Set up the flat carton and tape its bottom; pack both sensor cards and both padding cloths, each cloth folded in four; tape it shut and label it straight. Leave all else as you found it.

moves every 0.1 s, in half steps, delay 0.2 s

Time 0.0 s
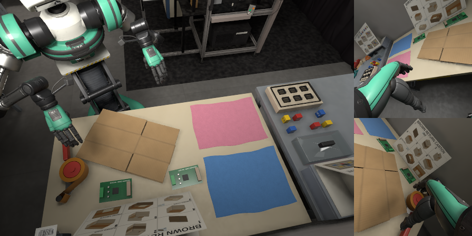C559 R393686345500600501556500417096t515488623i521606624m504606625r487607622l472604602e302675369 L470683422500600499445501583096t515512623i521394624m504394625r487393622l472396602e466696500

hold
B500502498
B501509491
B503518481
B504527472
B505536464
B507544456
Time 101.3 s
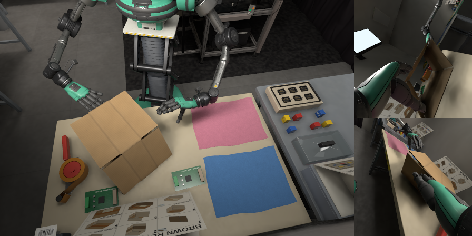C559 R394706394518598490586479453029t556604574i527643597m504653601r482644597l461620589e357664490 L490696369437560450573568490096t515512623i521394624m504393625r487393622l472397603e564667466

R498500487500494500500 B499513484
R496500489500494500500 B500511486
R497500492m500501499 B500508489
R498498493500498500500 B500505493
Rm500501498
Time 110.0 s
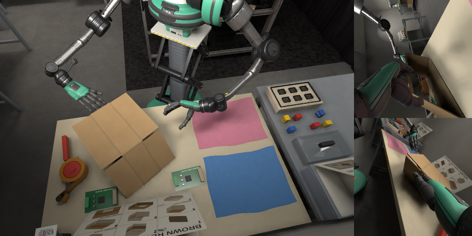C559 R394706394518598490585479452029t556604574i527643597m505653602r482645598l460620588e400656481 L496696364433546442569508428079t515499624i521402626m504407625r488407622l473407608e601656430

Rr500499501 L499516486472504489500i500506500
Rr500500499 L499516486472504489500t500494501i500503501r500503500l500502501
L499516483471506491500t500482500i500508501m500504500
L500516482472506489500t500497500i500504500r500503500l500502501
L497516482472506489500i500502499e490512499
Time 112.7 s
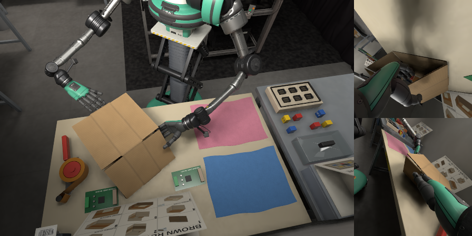C559 R394706394518598490585479452029t556604574i527643597m505653602r482644598l460621588e400656481 L482706339432514428552439440057t515489624i521417625m504418625r488416622l473415609e582666419

Lt500496500i500505500m500505500r500505500l500505500
Lt500496500i500505500m500505500r500505500l500505500
Lt499496500i500505500m500505500r500505500l500505500
Lt499496500i500505500m500505500r500505500l500505500
Lt500496500i500505500m500505500r500505500l500505500
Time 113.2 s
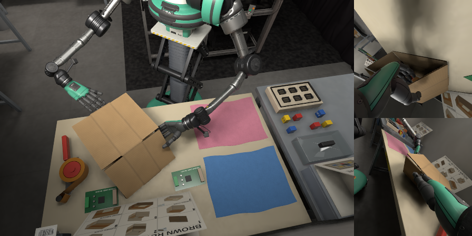C559 R394706394518598490585479452029t556604574i527643597m505653602r482644598l460621588e400656481 L482706339432514428552439440041t516482624i521426626m504426625r488425622l472424609e582666419

Lt500496500i500506500m500505500r500505500l500505500
Lt500496500i500506500m500505500r500505500l500505500
Lt500496500i500506500m500505500r500505500l500505500
Lt500496500i500506500m500505500r500505500l500505500
Lt500496500i500506500m500505500r500505500l500505500
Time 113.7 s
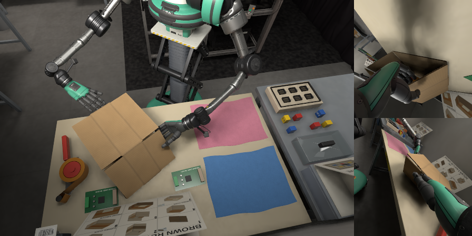C559 R394706394518598490585479452029t556604574i527643597m505653602r482644598l460621588e400656481 L482706339432514428552439440027t515476624i521434626m504434626r488432622l472432609e582666419

Lt500496500i500506500m500505500r500505500l500505500
Lt500496500i500506500m500506500r500505500l500505500
Lt500495500i500506500m500506500r500505500l500505500
Lt500495500i500506500m500506500r500505500l500505500
Lt500495500i500506499m500506499r500505500l500505500
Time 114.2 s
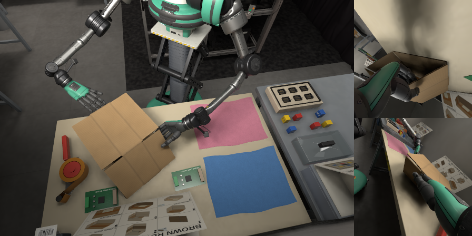C559 R394706394518598490585479452029t556604574i527643597m505653602r482644598l460621588e400656481 L482706339432514428552439440013t515470624i521443626m504442626r488440622l472440609e582666419

Lt500495500i500504499r500505500l501505500
Lt500496499i500503499m500501499r500508500l501508500
Lt501484494i499509496m500503498r500507500
Lt503471486i498516492m500506496
Lt505464480i498520489m500509495r501506497l501502499
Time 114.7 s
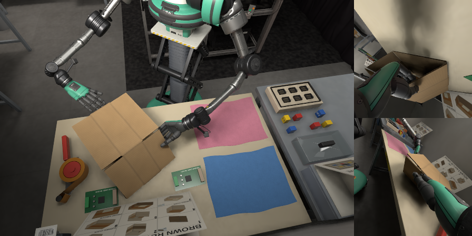C559 R394706394518598490585479452029t556604574i527643597m505653602r482644598l460621588e400656481 L482706339432514428552439440002t515465624i521449625m504448625r488449622l472449610e582666419

Lt505465481m501507496r501507496l501502499
Lt505464481i496520490m501508496
hold
Ll501502499
L500498500503500503500
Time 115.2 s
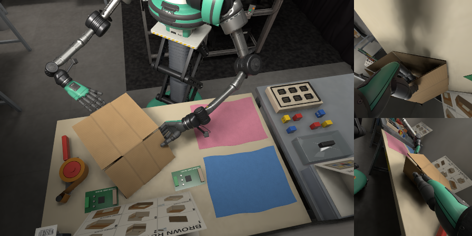C559 R394706394518598490585479452029t556604574i527643597m505653602r482644598l460621588e400656481 L482706339432514428552439440000t515463623i521451625m504450624r487451622l472450609e582666419

R500496497 L501496498506500505500
R501494496 L504494495509500508500
R504492495 L505492494512500510500
R505490497 L504490493514500512500
R504490498 L504490493515500513500
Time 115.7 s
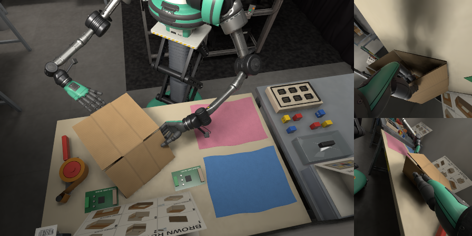C559 R394705394518598490585479452029t556604574i527643597m505653602r482644598l460621588e400656480 L482705338432515428554443438000t515463623i521451625m504451624r487451622l472451609e582666419

R503490503 L507490492514500515500
R504488511 L507492492514500515500
R503488518 L505492494515500513500
R503488524 L507492492515500513500
R506492527 L507492492517500514500
